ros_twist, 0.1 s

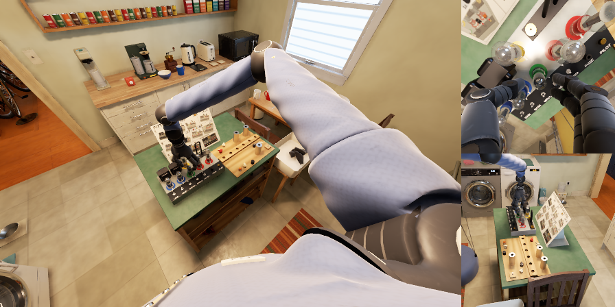R 735 69 987, -1 -3 -100, -44 -89 3, 50, tips 0 -37 176, 15 36 178, -15 35 178. Base. Head -17 49. Camera 150 -10 1722, 62 -20 -76, -29 -96 1

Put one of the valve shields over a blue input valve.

twist: {linear: {x: 0.012, y: -0.052, z: 0.225}, angular: {x: 0.00, y: 0.00, z: -0.10}}
gripper: {position: 0.050}
thumb: {thumb_x: 0.000, thumb_y: 0.000, thumb_z: 0.000}
index: {index_x: 0.000, index_y: 0.000, index_z: 0.000}
middle: {middle_x: 0.000, middle_y: 0.000, middle_z: 0.000}
cmd_vel: {linear: {x: 0.000, y: 0.000}, angular: {z: 0.00}}
head: {pan: 0.00, tilt: 0.00}
